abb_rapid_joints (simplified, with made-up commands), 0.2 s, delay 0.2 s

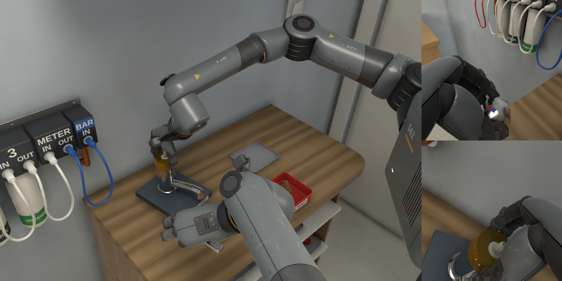R joints 95 48 -95 75 -110 78 -84, 667 -156 130, 0 1 -100, 70 -72 -1, 48, tips 14 17 123, 27 81 125, 6 82 124, -15 76 121. L joints 64 74 -58 123 -132 65 -63, 557 97 183, 30 -50 -81, -85 -53 1, 32, tips 18 -22 123, 26 -71 124, 6 -70 125, -14 -43 57. Torso joints 592. Base. Camera 435 595 796, 11 -78 -61, -99 -16 2
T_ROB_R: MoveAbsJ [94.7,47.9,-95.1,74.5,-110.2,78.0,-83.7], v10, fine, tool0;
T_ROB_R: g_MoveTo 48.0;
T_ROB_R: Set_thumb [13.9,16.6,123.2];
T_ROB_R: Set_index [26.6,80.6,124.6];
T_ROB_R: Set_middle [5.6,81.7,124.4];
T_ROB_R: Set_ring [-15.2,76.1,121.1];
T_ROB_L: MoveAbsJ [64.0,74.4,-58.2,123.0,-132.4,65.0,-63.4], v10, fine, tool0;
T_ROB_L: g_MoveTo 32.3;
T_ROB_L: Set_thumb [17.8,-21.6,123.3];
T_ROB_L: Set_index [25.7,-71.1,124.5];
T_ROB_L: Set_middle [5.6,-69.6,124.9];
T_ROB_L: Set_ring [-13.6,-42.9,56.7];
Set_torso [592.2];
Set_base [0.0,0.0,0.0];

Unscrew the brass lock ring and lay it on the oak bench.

T_ROB_R: MoveAbsJ [93.2,56.8,-94.0,82.8,-111.1,62.7,-104.3], v200, fine, tool0;
T_ROB_R: g_MoveTo 33.4;
T_ROB_R: Set_thumb [22.5,58.7,108.4];
T_ROB_R: Set_index [24.6,52.2,118.1];
T_ROB_R: Set_middle [5.6,64.2,120.6];
T_ROB_R: Set_ring [-15.3,73.2,121.1];
T_ROB_L: MoveAbsJ [64.0,74.5,-58.2,123.0,-132.3,65.0,-63.5], v10, fine, tool0;
T_ROB_L: g_MoveTo 17.3;
T_ROB_L: Set_thumb [21.8,-66.6,103.3];
T_ROB_L: Set_index [23.7,-45.0,115.5];
T_ROB_L: Set_middle [5.6,-47.2,115.4];
T_ROB_L: Set_ring [-13.5,-43.0,56.7];
Set_base [-0.1,0.0,0.0];
